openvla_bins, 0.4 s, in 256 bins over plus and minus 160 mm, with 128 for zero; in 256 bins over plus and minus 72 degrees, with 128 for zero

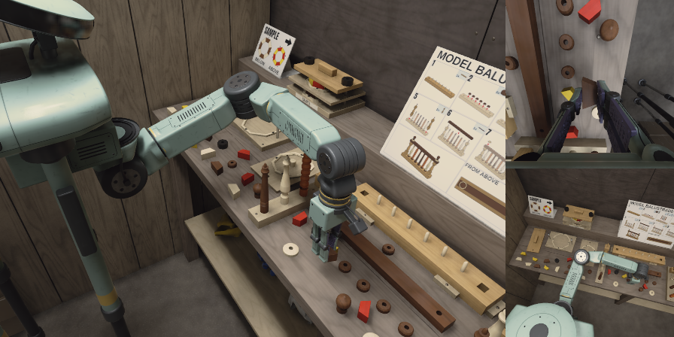R 165 177 885, 0 80 61, -84 33 -43, 23. Base. Camera 763, 0 -79 -61

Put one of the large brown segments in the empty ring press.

116 49 149 128 125 125 0 128 128 128
